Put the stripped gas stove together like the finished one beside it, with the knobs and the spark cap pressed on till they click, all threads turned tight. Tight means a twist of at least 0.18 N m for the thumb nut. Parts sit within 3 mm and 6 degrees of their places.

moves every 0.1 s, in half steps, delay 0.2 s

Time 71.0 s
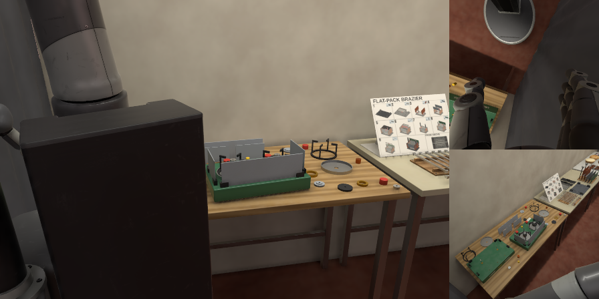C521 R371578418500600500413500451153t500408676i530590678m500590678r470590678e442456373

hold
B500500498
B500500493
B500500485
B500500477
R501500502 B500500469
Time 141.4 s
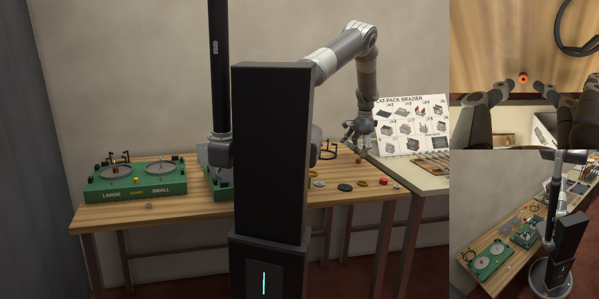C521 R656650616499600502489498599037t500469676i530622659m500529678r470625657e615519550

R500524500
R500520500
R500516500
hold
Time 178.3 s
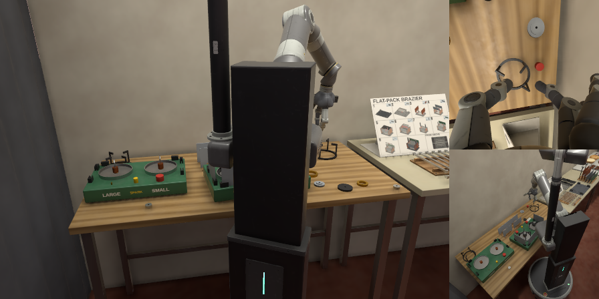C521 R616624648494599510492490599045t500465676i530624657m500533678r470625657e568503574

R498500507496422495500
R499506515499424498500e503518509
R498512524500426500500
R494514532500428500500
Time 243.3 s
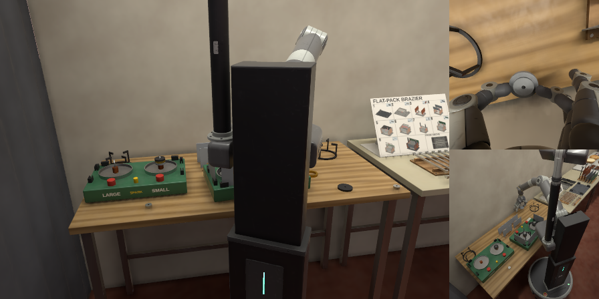C521 R580640662499600501401499517044t500464659i530596676m500531660r470595676e582522577

R430442469500516500500
R408462460500518500500
R403474457498518501500
R405482457498520501500
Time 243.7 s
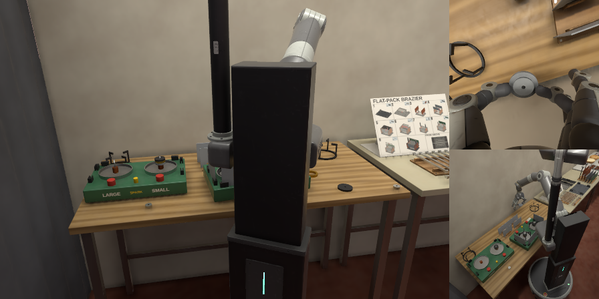C521 R570624657499600501403499526044t500464659i530595676m500531660r470595676e578507572

R405486457498520501500
R402486455498518501500
R402488455500518500500
R402490455500518500500
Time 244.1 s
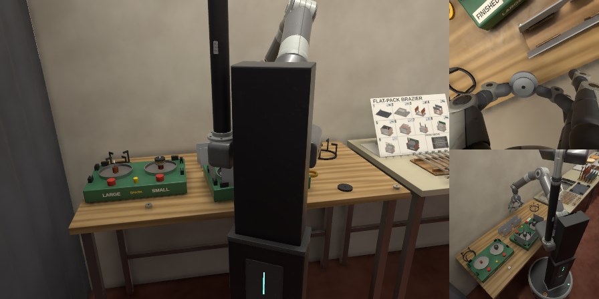C521 R548620647499600501408499540044t500464659i530595676m500531660r470595676e568496568

R402492455498518501500
R402492455498518501500t500510495m500485495
R402494455500518500500
R402494455501518502500
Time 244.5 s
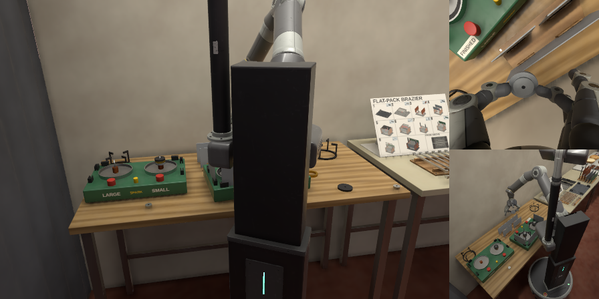C521 R526618638500600501415499553044t500464659i530595676m500531660r470595676e557489565

R402494455499518503500e457488492
R402496455498518501500e455492492
R403496457500518500500
R402496455500518500500
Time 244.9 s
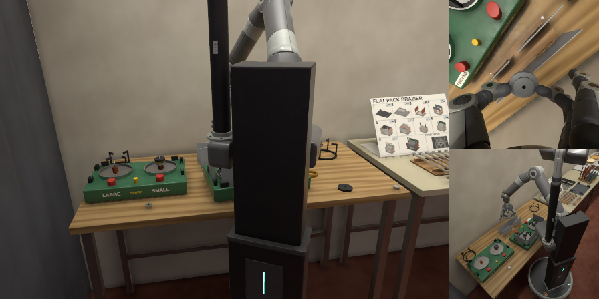C521 R504617628499600501423499564044t500465659i530595676m500532661r470595676e545485563

R402496455498518501500
R402498455499518503500
R403500457501518502500
R405500457500518500500
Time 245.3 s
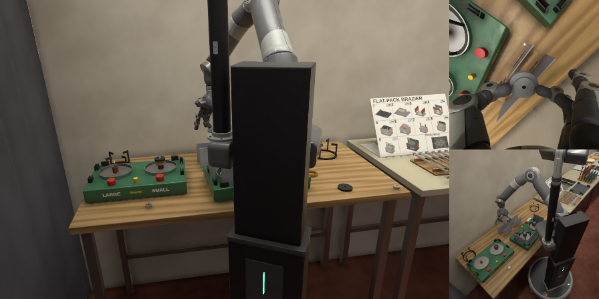C521 R482617618500600501433499575044t500465659i530595676m500532661r470595676e533484561

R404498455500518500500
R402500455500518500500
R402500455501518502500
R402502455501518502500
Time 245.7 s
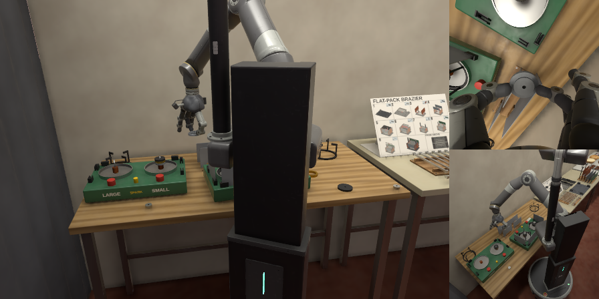C521 R461617609500600501445499583044t500465659i530595676m500532661r470595676e520484558

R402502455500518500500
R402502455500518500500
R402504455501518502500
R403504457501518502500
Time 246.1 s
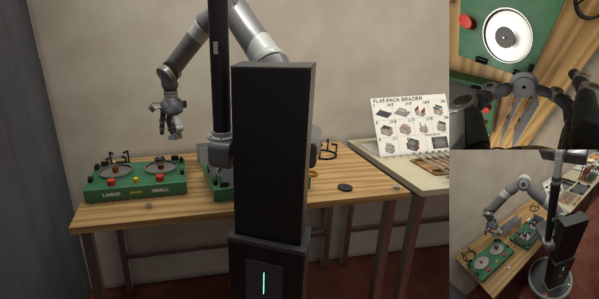C521 R439617599500600501457499590044t500465659i530595676m500532661r470595676e506488555

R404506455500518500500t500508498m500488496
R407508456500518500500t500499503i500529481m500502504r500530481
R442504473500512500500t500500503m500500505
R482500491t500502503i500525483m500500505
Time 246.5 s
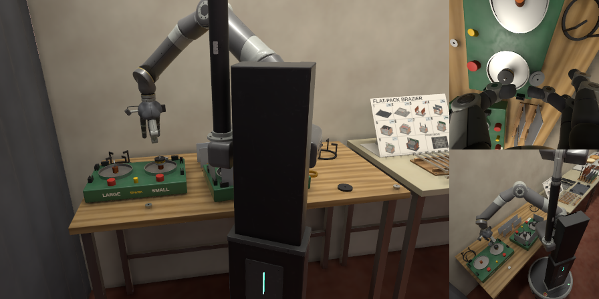C521 R417619589500600501471499596016t500475655i530596676m500514655r470595676e492494551

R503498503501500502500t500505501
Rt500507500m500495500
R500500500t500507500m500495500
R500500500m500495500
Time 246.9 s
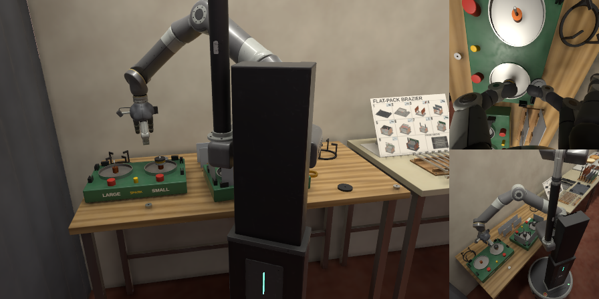C521 R412619588500600501475499597015t500477658i530625657m500514660r470624658e487497550

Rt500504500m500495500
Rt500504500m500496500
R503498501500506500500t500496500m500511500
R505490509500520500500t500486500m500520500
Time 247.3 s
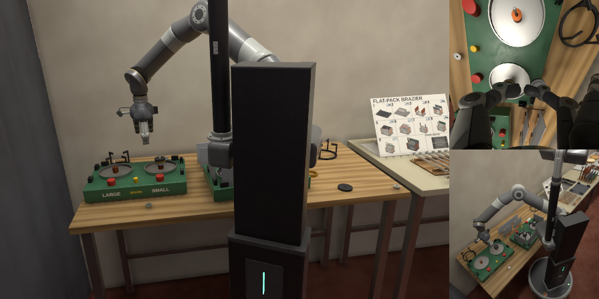C521 R412619588500600501474499597002t500483658i530625657m500508660r470624657e487497550

R513486519500536500500t500479502m500528503
R525492536500550500500t500480506m500523507
R531504547500558500500
R532516550500562500500
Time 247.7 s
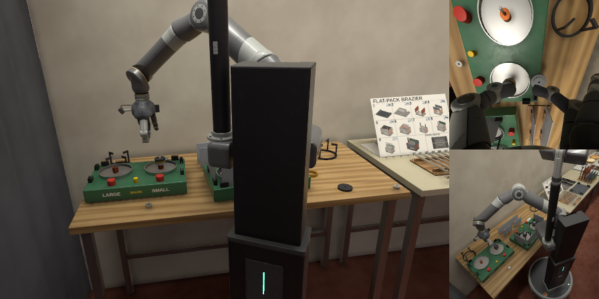C521 R414617590500600501494499600037t500470659i530625657m500529662r470624657e488496549

R530528545500562500500
R526540538500560500500
R520550529500560500500
R513554521502560499500
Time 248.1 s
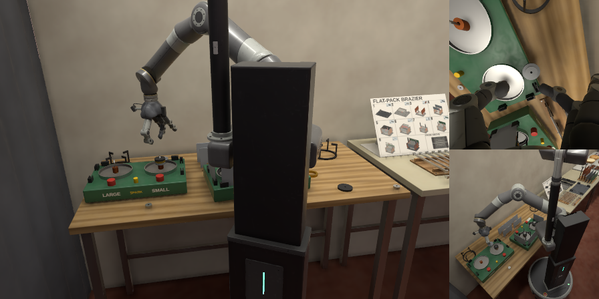C521 R421622601501600500541499591057t500460665i530625657m500539667r470624657e488498551

R511554513502556499500t500499500
R506544506503546501500
R503528503503534501500
R500512500500516500500
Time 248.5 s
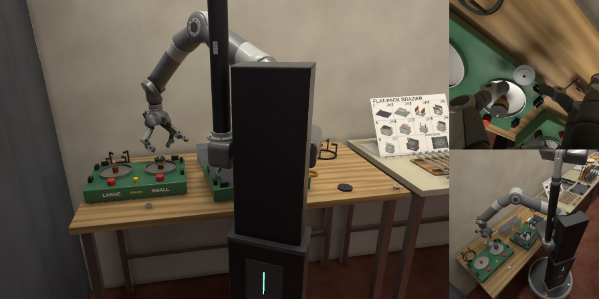C521 R424633605501600500576499565057t500459665i530625657m500539667r470624657e484505553

hold
hold
hold
hold
